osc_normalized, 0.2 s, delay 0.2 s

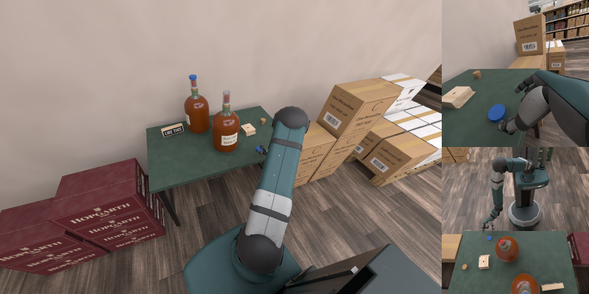R 490 -435 51, 80 -8 -60, -10 -100 0, 49, tips 15 3 124, 15 91 126, 7 43 74. Camera 11 135 794, 61 -32 -72, -47 -88 0

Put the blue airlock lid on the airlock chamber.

[0.125, -0.007, -0.091, 0.000, -0.002, 0.038, 0.12, 0.000, 0.000, 0.000, 0.000, 0.000, 0.000, 0.000, 0.000, 0.000]
